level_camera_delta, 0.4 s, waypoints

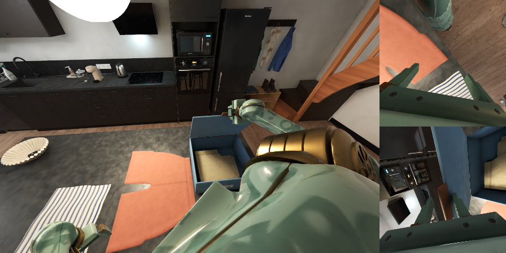R 221 401 558, -8 60 80, 7 80 -59, 45. L -379 678 53, 0 100 0, -71 0 -71, 110. Base. Head -45 42. Camera 902, 0 67 74, 100 0 0

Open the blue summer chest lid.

R490470560499500500499 L500500500 B500500500
